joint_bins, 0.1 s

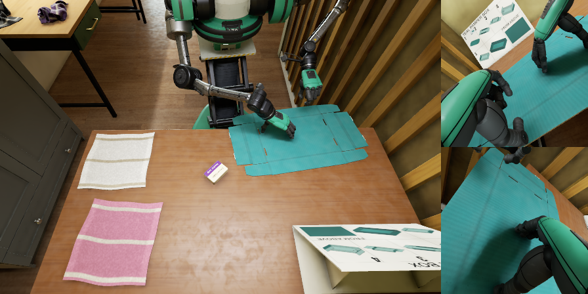R joints 58 4 -52 74 59 -70 -30, 525 119 16, 1 3 -100, 22 98 3, 96, tips 16 -9 122, 21 106 124, 4 104 125, -13 107 122, -28 104 102. L joints 11 102 -33 143 2 -42 96, 425 264 63, 33 -4 -94, -94 8 -33, 25, tips 17 -19 106, 16 -75 108, 6 -44 74, -10 -40 66, -21 -39 60. Torso joints 229. Base. Camera 1051 -212 774, -54 9 -84, 17 99 0

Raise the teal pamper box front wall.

128 128 128 128 128 128 128 255 128 128 128 128 128 128 128 128 128 128 128 128 128 128 128 126 122 120 128 110 122 136 65 128 128 128 128 128 128 128 128 128 128 128 128 128 128 128 128 128 128 128
